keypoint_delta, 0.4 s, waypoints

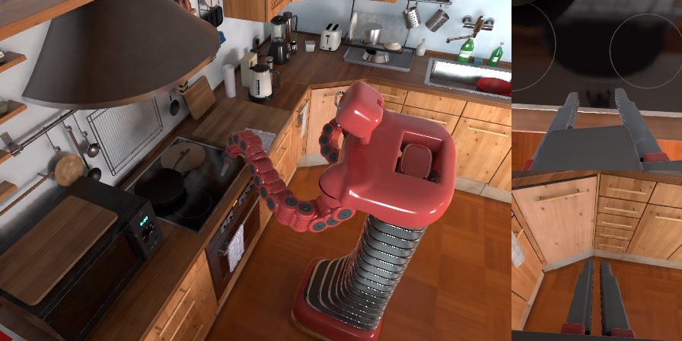R 589 1159 1721, 28 59 76, 94 0 -34, 8. L -196 1197 1253, -36 93 12, 29 -1 96, 46. Camera 2206, -2 69 72, 100 3 0

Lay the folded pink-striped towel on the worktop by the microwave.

R514500497501500500509500495 L616519620459478508456474521
